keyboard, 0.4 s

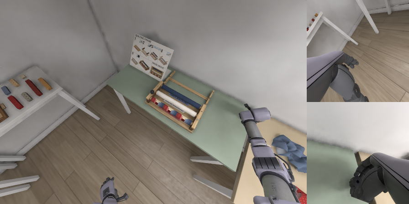R 728 759 266, 0 100 0, 96 0 27, 27, tips 15 25 124, 22 67 125, 5 67 125, -11 40 60, -27 38 55. L -250 844 -181, -1 97 -26, 58 -20 -79, 96, tips 15 12 123, 26 -105 124, 5 -106 125, -16 -106 122, -40 -102 103. Base. Camera 1597, 0 88 47, 100 0 0

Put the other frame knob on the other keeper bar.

R> a84 r34 s6 q20 x15 thumb 1 5 -2 index 0 -2 -1 middle 0 -3 -1 ring 0 1 -3 little 0 1 -2
